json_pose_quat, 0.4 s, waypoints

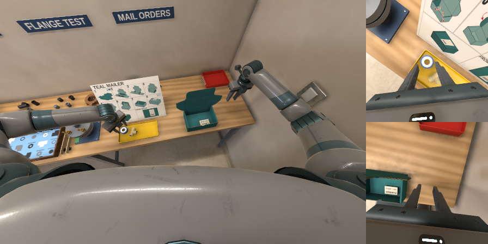R 647 -318 162, 10 2 -99, 22 -97 0, 40. L 453 426 70, 12 17 -98, 84 -54 0, 56. Base. Head 1 63. Camera 119 2 832, 45 1 -89, 2 -100 0
{"right": {"position": [0.647, -0.318, 0.162], "rotation": [0.005, -0.992, -0.112, -0.051], "gripper": 0.040}, "left": {"position": [0.453, 0.426, 0.070], "rotation": [0.047, -0.874, -0.475, -0.092], "gripper": 0.056}, "base": [0.000, 0.000, 0.000], "head": [0.019, 1.095]}

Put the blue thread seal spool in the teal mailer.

{"right": {"position": [0.647, -0.319, 0.162], "rotation": [0.006, -0.992, -0.112, -0.051]}, "left": {"position": [0.452, 0.425, 0.051], "rotation": [0.048, -0.872, -0.479, -0.091], "gripper": 0.060}}
